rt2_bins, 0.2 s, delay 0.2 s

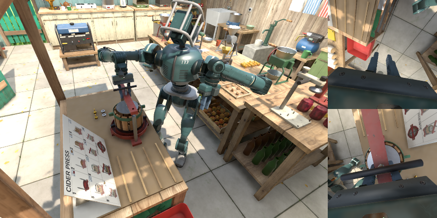R 453 -166 276, 22 26 -94, 77 -64 1, 36. L 393 273 317, 26 0 -97, -84 49 -22, 24. Base. Camera 1095 348 846, -71 -30 -64, -42 90 5

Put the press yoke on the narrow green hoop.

0 128 128 123 128 128 128 196 128 128 128 128 128 128 200 128 128 128
